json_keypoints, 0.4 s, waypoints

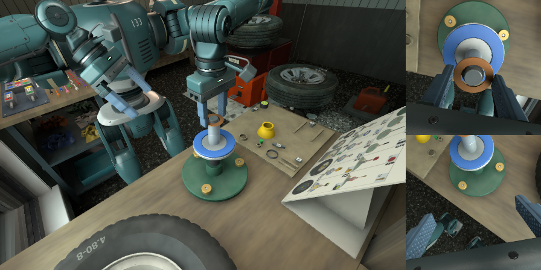R 328 -50 291, 33 42 -84, 78 -63 -1, 110. L 452 86 240, 0 0 -100, 10 -100 0, 53. Base. Camera 767 -158 526, -63 41 -66, 59 80 -6
{"right": {"points": [287.7, -101.3, 392.0, 277.2, -9.3, 291.8, 378.1, -91.3, 290.2]}, "left": {"points": [451.6, 86.1, 360.0, 455.2, 50.0, 239.9, 448.1, 122.8, 240.1]}, "base": [0.0, 0.0, 0.000]}

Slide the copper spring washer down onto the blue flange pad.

{"right": {"points": [287.8, -101.6, 392.3, 277.3, -9.6, 292.0, 378.2, -91.6, 290.5]}, "left": {"points": [451.1, 86.2, 336.5, 454.5, 52.1, 216.4, 447.7, 121.4, 216.7]}, "base": [-0.2, 0.1, 0.000]}
